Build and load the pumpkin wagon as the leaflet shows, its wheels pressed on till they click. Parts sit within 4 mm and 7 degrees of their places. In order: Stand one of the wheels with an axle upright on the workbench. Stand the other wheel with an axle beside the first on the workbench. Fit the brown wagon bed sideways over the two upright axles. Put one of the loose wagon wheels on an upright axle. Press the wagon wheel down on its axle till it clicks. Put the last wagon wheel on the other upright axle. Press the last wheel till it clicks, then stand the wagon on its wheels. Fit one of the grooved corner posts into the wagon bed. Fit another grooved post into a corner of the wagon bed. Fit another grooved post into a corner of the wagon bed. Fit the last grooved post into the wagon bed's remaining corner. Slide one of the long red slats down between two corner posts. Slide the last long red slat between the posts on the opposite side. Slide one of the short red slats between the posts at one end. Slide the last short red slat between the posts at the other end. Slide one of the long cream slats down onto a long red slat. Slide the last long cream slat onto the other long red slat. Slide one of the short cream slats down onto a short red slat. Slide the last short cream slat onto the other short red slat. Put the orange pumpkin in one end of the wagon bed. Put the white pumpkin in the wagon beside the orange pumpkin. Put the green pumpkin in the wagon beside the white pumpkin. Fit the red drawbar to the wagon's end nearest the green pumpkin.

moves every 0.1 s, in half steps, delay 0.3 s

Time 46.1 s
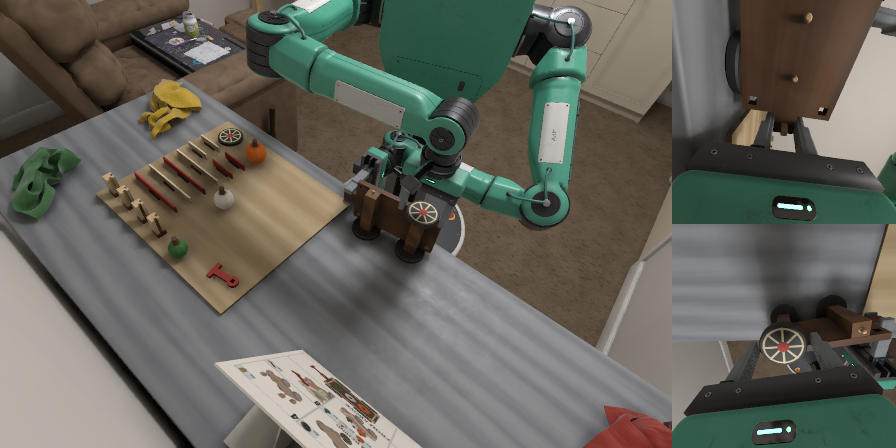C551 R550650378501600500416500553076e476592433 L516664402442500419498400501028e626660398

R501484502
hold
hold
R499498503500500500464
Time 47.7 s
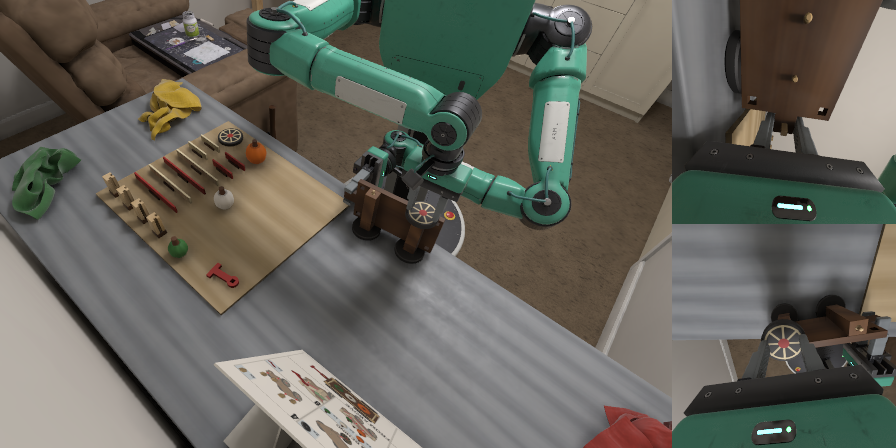C551 R550647378501600499416501554044e476592433 L517664402442499419499400502028e626660398

R501496502
hold
hold
hold
R499506503
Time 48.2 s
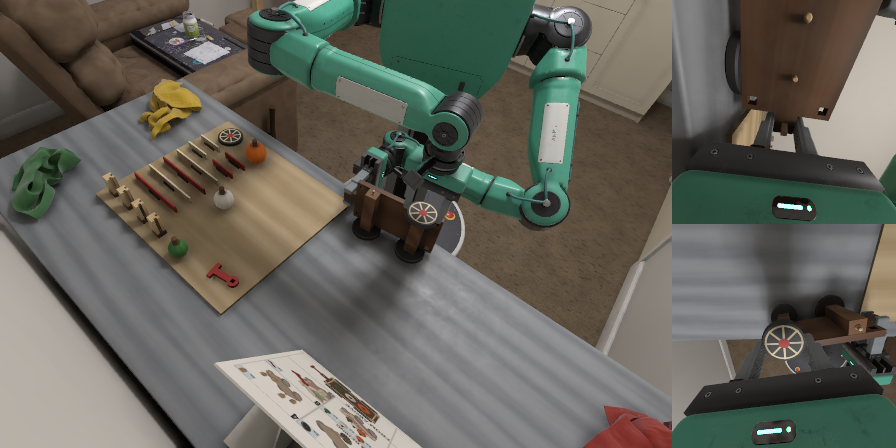C551 R550647377500600500416500554076e476591433 L516664402442500419498400502028e626660398

R501516502
R501516502
hold
hold
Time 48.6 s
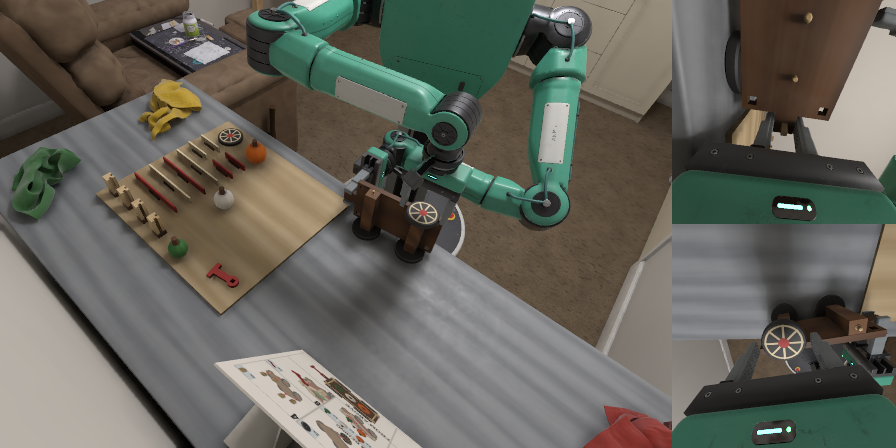C551 R550648378500600500416501554076e476592433 L517664402442500419499400501028e626660398

R499498503500500500460
R499500503500500500460
R499500503500500500460
R501500502500500500490
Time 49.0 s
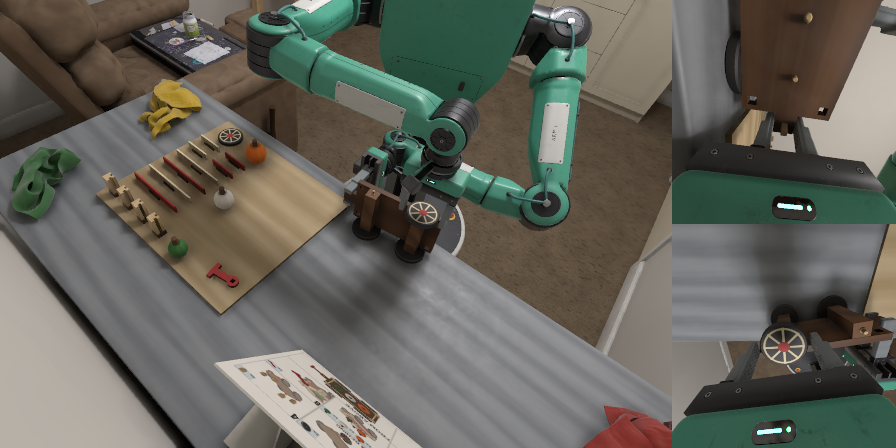C551 R550650378501600500416501554076e476593433 L517664402442500419499400501028e626660398

R501500502500500500490
R501500502500500500490
hold
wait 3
R499494503
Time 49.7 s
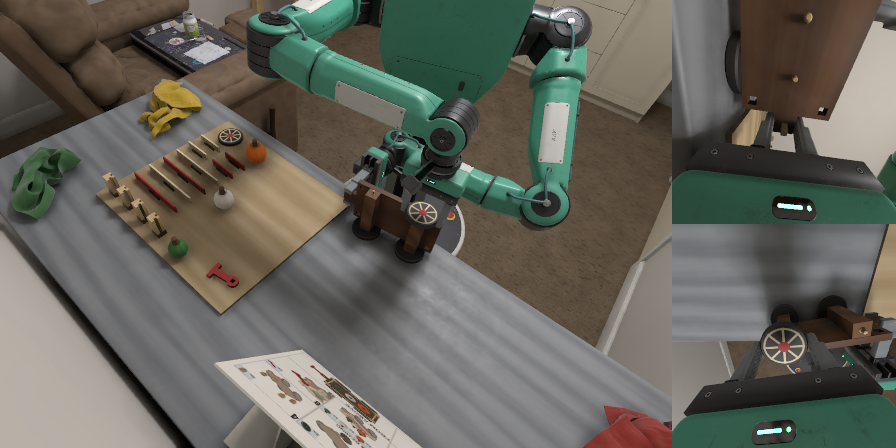C551 R550650378500600500416500554067e476593433 L516664402442500419499400501028e626660398

R499490503
R501490502
hold
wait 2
R499500503
